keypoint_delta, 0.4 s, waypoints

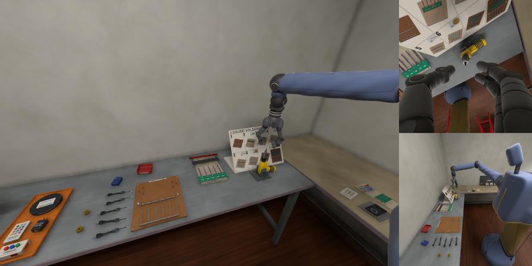R 416 464 765, 0 100 0, 95 0 -31, 45, tips 0 -35 177, 15 33 178, -15 33 178. Base. Head -16 27. Camera 1523, 0 46 89, 100 0 0

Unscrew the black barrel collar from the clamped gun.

R500514502520501515477501481t500507499i500494499m500494500 B500500500
